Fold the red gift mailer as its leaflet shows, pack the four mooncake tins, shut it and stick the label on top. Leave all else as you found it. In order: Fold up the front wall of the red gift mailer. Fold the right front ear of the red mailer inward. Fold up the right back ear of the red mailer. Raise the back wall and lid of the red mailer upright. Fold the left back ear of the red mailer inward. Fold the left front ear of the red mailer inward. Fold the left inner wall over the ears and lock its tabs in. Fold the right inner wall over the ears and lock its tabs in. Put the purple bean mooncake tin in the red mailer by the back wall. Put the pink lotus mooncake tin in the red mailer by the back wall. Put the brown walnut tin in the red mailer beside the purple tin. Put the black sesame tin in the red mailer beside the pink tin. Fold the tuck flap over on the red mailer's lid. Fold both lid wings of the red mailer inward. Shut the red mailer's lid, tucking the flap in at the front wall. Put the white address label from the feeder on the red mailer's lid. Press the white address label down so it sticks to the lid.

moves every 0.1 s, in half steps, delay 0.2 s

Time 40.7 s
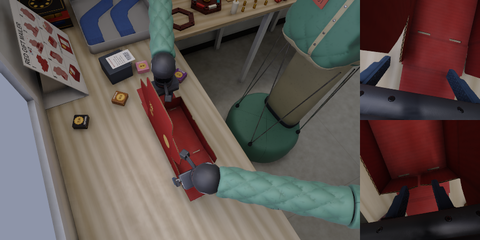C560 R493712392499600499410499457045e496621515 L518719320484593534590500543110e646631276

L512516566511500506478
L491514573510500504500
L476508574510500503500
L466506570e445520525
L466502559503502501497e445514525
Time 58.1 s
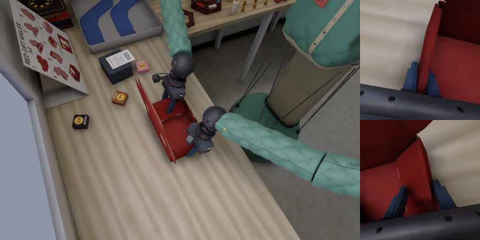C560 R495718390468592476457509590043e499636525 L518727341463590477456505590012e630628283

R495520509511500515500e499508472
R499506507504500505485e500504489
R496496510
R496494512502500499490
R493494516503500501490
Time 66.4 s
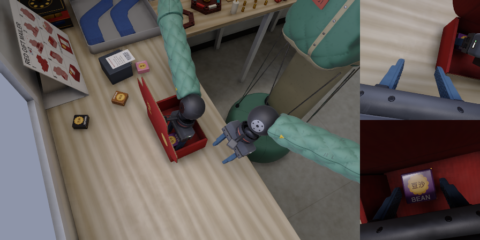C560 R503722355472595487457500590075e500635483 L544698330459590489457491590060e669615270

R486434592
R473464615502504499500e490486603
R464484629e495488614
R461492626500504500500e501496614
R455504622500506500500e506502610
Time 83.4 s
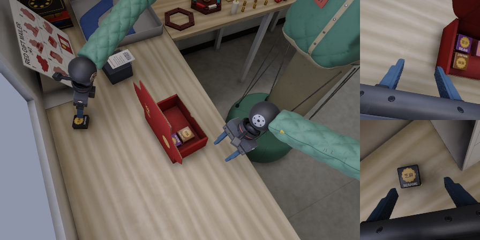C560 R410708381470595498493500600090e500630484 L546698332459590485449491586060e668615270

hold
R503496501500500500500
hold
hold
L498500501
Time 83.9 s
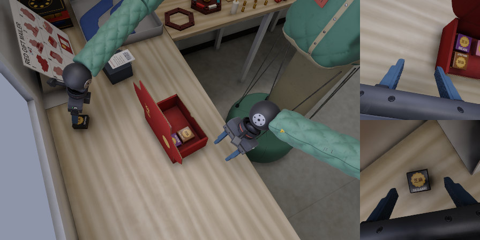C560 R408709377469595498494500600090e501631478 L546698332459590485450491586060e668615270

hold
hold
hold
hold
R500540496500504500494 Le490510502
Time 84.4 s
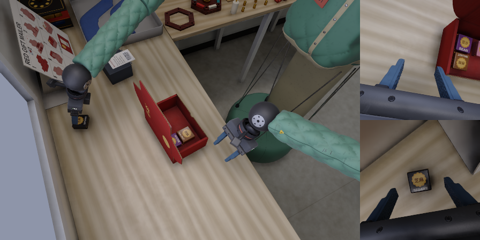C560 R408709377470595498494500600090e501631478 L545699332459590485449491586060e668616270

R497580493500506500488
R500590494 L501498502
R500556500499502503494
R504534505499500503500
R503514507
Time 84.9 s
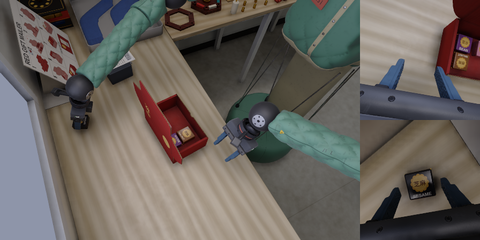C560 R407722375470595499496500600078e504639471 L545699332459590486449491586060e668616270

hold
hold
R503498501500500500478
hold
hold
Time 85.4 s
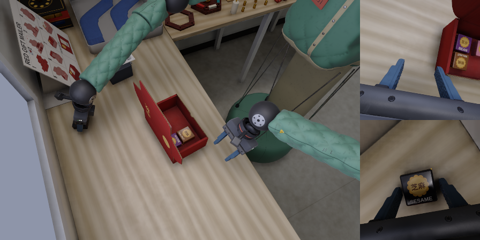C560 R407727375469595499496500600062e505642470 L546698332459590485450491586060e668616270

hold
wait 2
R515458520500498500500
R529422540500494500500e474460563
R543414567500490500500e470450601
R559428582499488498500e477460618
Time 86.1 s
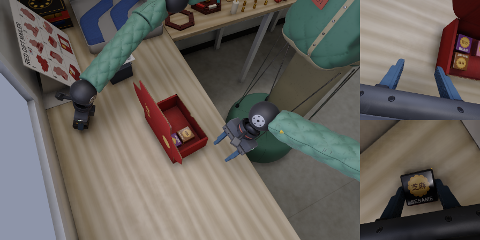C560 R408725376469595499496500600057e504641474 L545699332459590486450491586060e668616270

R569438589499486498500e483470622
R575442588499486498500e490474619
R584446578499486498500e498478605
R595446567501486497500e504478594
R606450563501488497500e506478584
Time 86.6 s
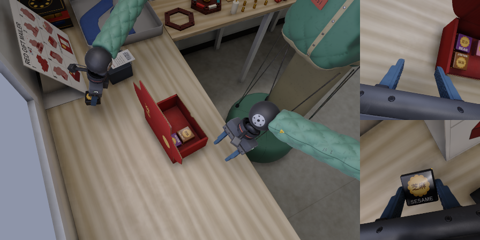C560 R423707396469595495485500599057e497628510 L546699332459590485449491586060e669617270

R606456558500488500500e510480582
R607458545500486500500e511484565
R613466527501486497500e509492544 Le485506500
R622474506501484497500e505494522
R625488490502484499500e501504502
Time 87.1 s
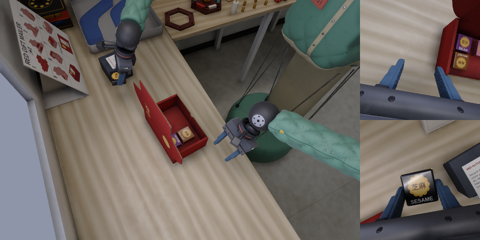C560 R450696411469595491473500596057e499620537 L546699332459590485449491586060e668616270

R621490468500484500500e495500476 L500492500500500500500
R610504453499486498500e490506454
R597518432499486498500e486520430
R582522415500488500500e485522405
R582532404500488500500e486526391 L501500502
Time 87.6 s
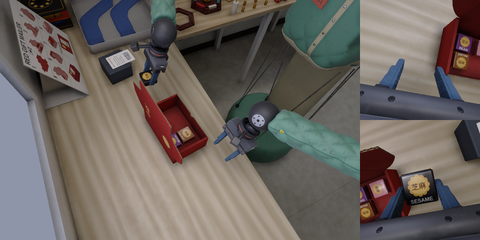C560 R481694407472595487460500592057e499619538 L546699332459590485449491586060e668617270

R576536406500488500500e491534393
R565550426500492500500e496538411
R553572446498494501500e501550424 L502494504
R536596472e505562448
R523608488e508568462
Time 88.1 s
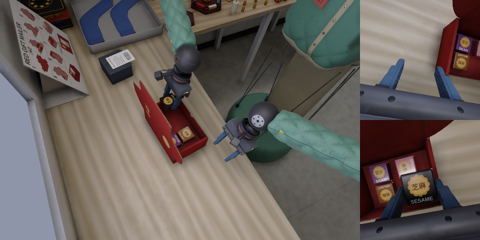C560 R501703383473595485451500587057e497625514 L545699332459590486450491586060e668616270

R512588497e507556475
R504550500
R503516501
hold
hold
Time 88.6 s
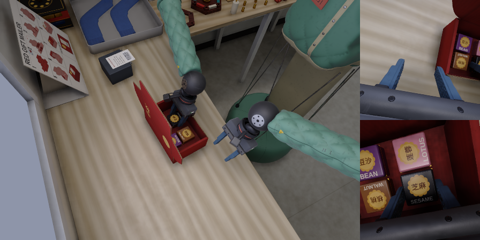C560 R506726379473595484450500587057e498637507 L545699332459590485449491586060e668617270

hold
R499498503500500500517
R500488504 L502496504499500498500
R505452511
R509412516e495458513
R511392521e494448518
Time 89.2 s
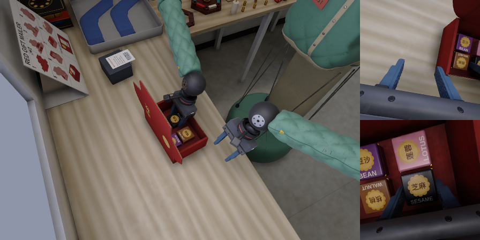C560 R506726379473595484450500586063e498638507 L546699332460590485449491586060e668617270

R508390520502496499486e495448519
R507404512506476498500e496450512
R502412504509454496500e498448505
R500418500513444495500e498450501
R500416500513442495500e499452498 Le489506500
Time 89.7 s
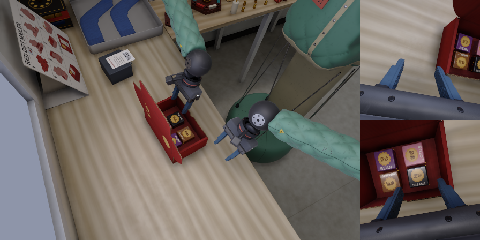C560 R508701383475595484444499583060e497624513 L546698332460590485449491586060e668616270

R500416500513440495500e500458496
R501418502512442497500e501458493 L497496508498500501480
R501418502512442497500 L468508533490500506500
R500418500513442495500 L437520558483500511500e391524525
R490416491513442495500 L419526572478500515500e364524538
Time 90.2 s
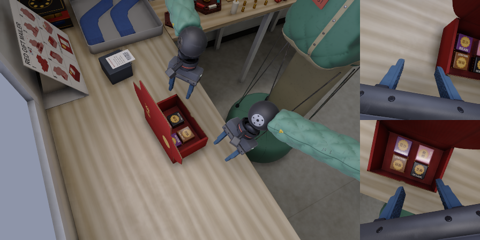C560 R508680382487598485409495542060e497609515 L545698332460590485449492586057e667617270

R482416483511440495500 L422526569478498515500e370524542
R479412474512440497500 L454516545487500510500e418526532
R474414468512444497500 L487500516495500504500e470512512
R463428457512448497500
R443458450510456498500
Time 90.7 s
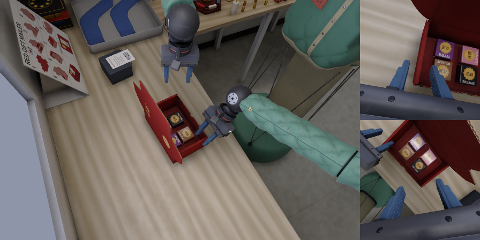C560 R504658379498600492401497489060e497599509 L528705347451582471449500586040e641622277

R418488443508464499500
R409508442506472498500e509518410
R438512465502484499500
hold
hold
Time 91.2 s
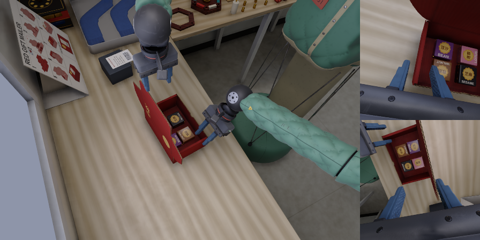C560 R487649364503600501412503452060e499597490 L528705347450582471449500586040e640622278

hold
hold
R500500500
R499502498 L498500501
R499502498
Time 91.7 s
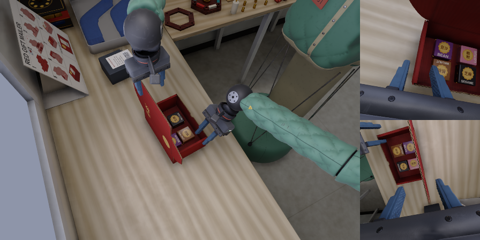C560 R485650363502600501413502450060e499597489 L529704347450582471449500586040e641622278

hold
hold
R504528509499498503495 L502532504500500500495
R505560513498496505460 L502564504499498498468
R503574512 L500564504e480540510
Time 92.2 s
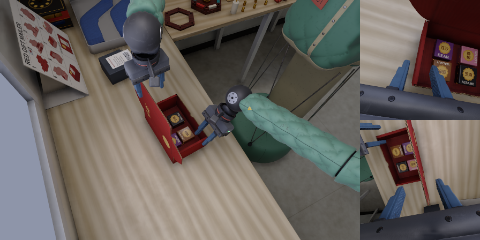C560 R484651362502600501413502450060e500597488 L528705347450582471449500586040e640622278

R500558504499500503460 L499536503e486524508
R502534504501500502473 L501522502e490518506
R500510500497500503500 L503526501500500500500e490518506
R490506496489500520500 L501522502500500500497
R477510490478500537500e498496516 L501516502
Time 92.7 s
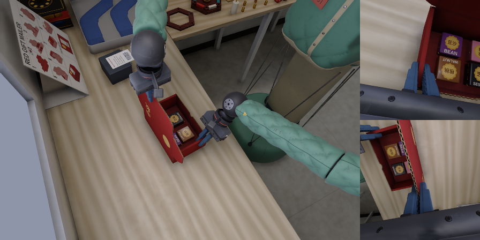C560 R485665364499600500414499449003e498604490 L528715347451582470449501586010e639628279

R471514488473500546500
R471518486470500549500
R474522489469500552500
R479524491469500552500
R482528492470500553500
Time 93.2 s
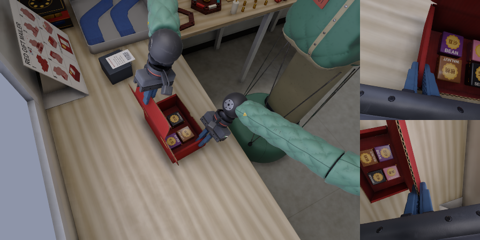C560 R480666361468593482420463452002e498602497 L528716347450582470449500586009e638629279

R482530494471500551500e497542503
R482532494471500551500e497552499
R482532494472500548500
R482532494472500548500
R485530495472500548500
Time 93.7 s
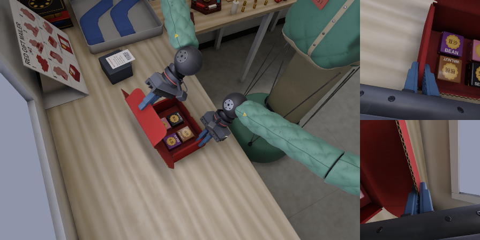C560 R475671358430558459451418470002e497610502 L528716347450582470449500586009e638629279

R486528497472500548500e505580481
R488526498472500548500e507570475
R492520501475500540500
R500510504482500531500
R522486517499502503500
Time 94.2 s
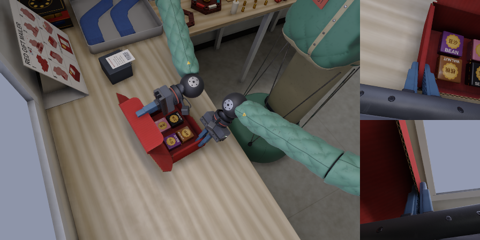C560 R471679355414507449494400496002e497629499 L528716347451582470449500586009e638629279

R545462531514502477500e494462526
R558454541522500463500e492438533
R562460541522500463500
R567470542519500468500
R567480542514500475500e499474520
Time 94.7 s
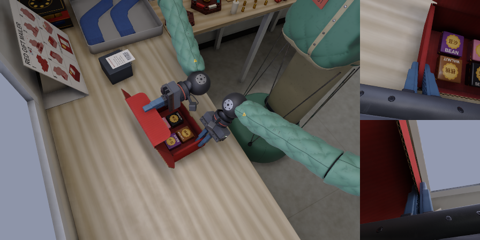C560 R479674360414510449491401494002e497626503 L528717347450581470448500586009e638629279

R541492526
R515498511502500495500
hold
hold
R501496502504500494533 L503506501501502497531
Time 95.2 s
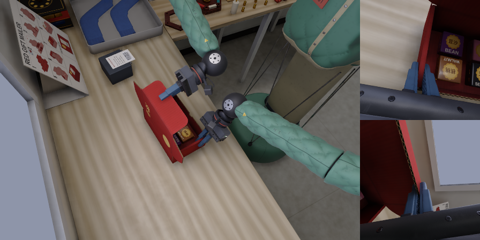C560 R491670367418530452474405484002e496620508 L528717347450581470448500586009e638629279

R507492506506500489538 L505494502
R536476524506500489500 L515456505502506499500
R563458543504498490534e501476523 L526412506502512504516e534456484
R555458560499494483500e501478556 L528404499500522506500e555450475
R524472564497488471500e506486593 L521420487501532508500e571456473
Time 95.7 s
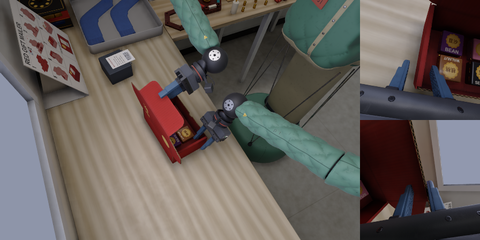C560 R494669369420537453469407481038e496617510 L529714347450582471450500587040e640628278

R489488569493484457500e514494628 L511440468504542509500e540478486
R472494570491480452500e523494640 L501454456504550509500e593472475
R462494570490478448500e515500585 L498460447505556513500e599474479
R465492566490478450500e534488625 L501460450505554513500e557486487
R461496559489478453500e534488603 L501462454505548511500e558466494
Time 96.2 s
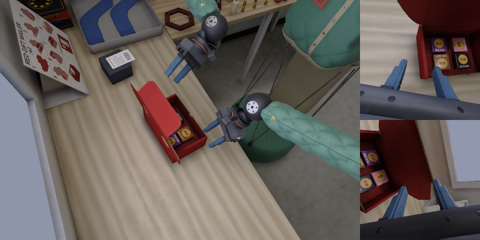C560 R498663386440556443445419479051e499612537 L533695342439578491480496598050e661616271

R456502551491480456500 L501464461505546511500e542460498
R453504539495482461500 L504464462505542511500e529446501
R456510529497486467500e505522524 L504474468504534509500e514460503
R455506523496488469500e503548514 L502472469501530508500e511486500
R460514523496488469500e500562506 L502480473500530506500e516528496
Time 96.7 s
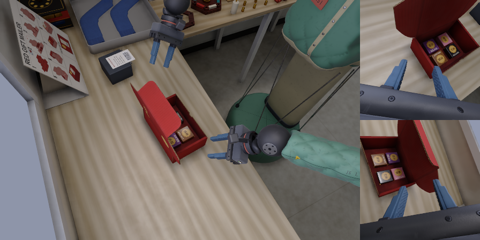C560 R488664399477569431422445471051e507609562 L534687330434571522524492597050e680606269

R456512525498486468500e498554501 L495480476501534508500e505556496
R452510526497486467500e496546491 L488480475504538509500
R450512520496484463500 L473482476504540509500
R449528508496482458500 L447488481505546511500
R453542485495482457500 L422494484503552514500e394566511
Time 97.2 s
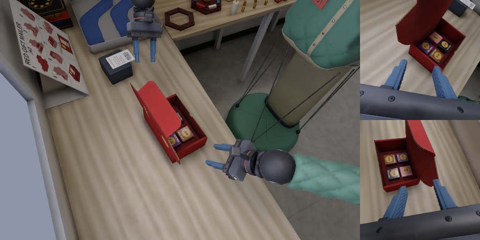C560 R475666405505570429413469463051e508620566 L533681321438566543552493585050e686611268

R461558458496484458500 L411502484504554516500e368564520
R474556448497486467500 L423500486503546514500e378550524
R493536466497492482500 L458498493503528507500e419532518
R503504492498498494500
hold
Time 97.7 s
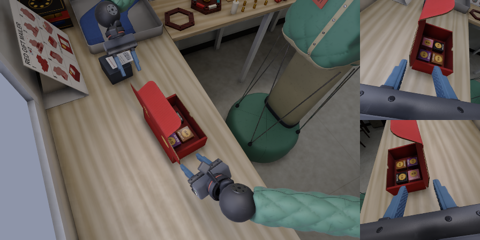C560 R463679399541559430414500449051e503635548 L514681316457558569584498554050e663626271

hold
L500500500
hold
R495504498
R496500502
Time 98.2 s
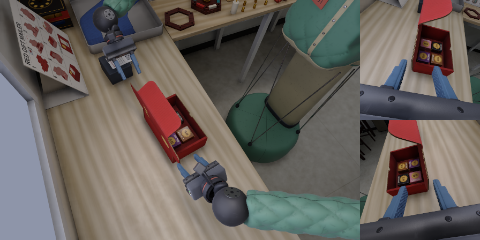C560 R464679398543557430414501449051e503636547 L513679316459557571586498551050e661627272

R501496502
hold
hold
hold
R511516480503500497480 L485516521501500497480
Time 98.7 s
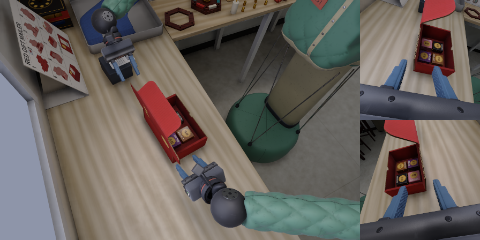C560 R463680398543557430414502449051e503637547 L512680315459557571586498551050e661627272

R523532456504500494500 L471534540502500495500
R526540446505500491500 L466542549503500492500
R523536452505500491462e491522435 L469538545505498491462e437522519
R516518472 L482518531
hold
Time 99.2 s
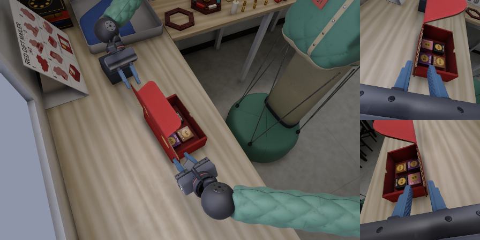C560 R466686390545557432414507449031e502640540 L507686322461558572586494551030e654630274

hold
R506498500500504500500 L500496506498498501500
R510498498503522501500 L504496509497478499500
R517498499503544503500 L509496516495456498500
R523496504504554505500e506462547 L515496520495444498500e527448487
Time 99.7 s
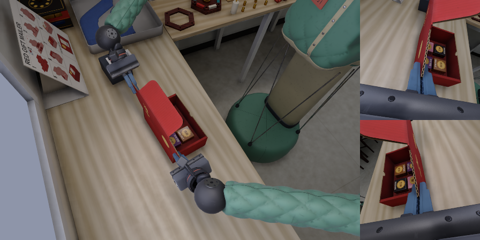C560 R468689387546557432414509450002e501641537 L505689325461557572585492552002e651630275

R523496504505556502500e501444534 L515496520495446498500e513428495
R518498501503544503500e497444514 L509496516495458498500e495438498
R514498498503530503500 L503496514496470500500e486456503
R512498497503522501500 L501498513497476499500e479460506
R512500497501520502500 L501498513496478500500e469450508
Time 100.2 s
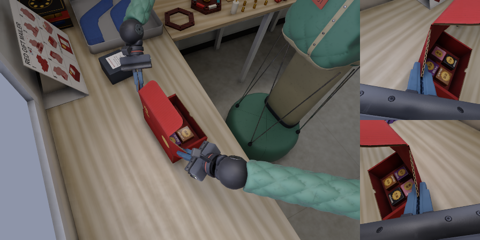C560 R472689388512560421401507491002e503629550 L508689328436560548555493583002e661616271

R512500497502520504500 L503498514496480500500e464444513
R512500497501520502500 L503498514497482499500e464456513
R513500499501516502500e494472474 L504498516497486499500e477492507
R513500499503514501500e495492483 L504498516497486499500e491528499
R514500498503514501500e495514489 L505502513498486501500e498550496
